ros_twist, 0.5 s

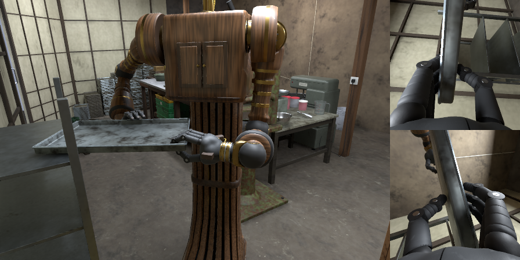R 249 -235 1131, 60 73 32, -21 -25 95, 32, tips 0 -26 145, 23 24 147, 0 24 147, -23 24 146. L 408 -21 1125, -8 -100 2, 0 -2 -100, 0, tips 0 8 144, 23 -7 146, 0 -7 146, -23 -8 145. Camera 1093 246 1426, -91 -27 -33, -28 96 -3

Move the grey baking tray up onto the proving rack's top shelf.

right_twist: {linear: {x: -0.036, y: 0.137, z: 0.002}, angular: {x: 0.03, y: -0.03, z: 0.05}}
right_gripper: {position: 0.031}
right_thumb: {thumb_x: 0.000, thumb_y: 0.000, thumb_z: 0.000}
right_index: {index_x: 0.000, index_y: 0.000, index_z: 0.000}
right_middle: {middle_x: 0.000, middle_y: 0.000, middle_z: 0.000}
right_ring: {ring_x: 0.000, ring_y: 0.000, ring_z: 0.000}
left_twist: {linear: {x: 0.002, y: -0.001, z: 0.001}, angular: {x: 0.00, y: 0.00, z: 0.02}}
left_gripper: {position: 0.000}
left_thumb: {thumb_x: 0.000, thumb_y: 0.000, thumb_z: 0.000}
left_index: {index_x: 0.000, index_y: 0.000, index_z: 0.000}
left_middle: {middle_x: 0.000, middle_y: 0.000, middle_z: 0.000}
left_ring: {ring_x: 0.000, ring_y: 0.000, ring_z: 0.000}
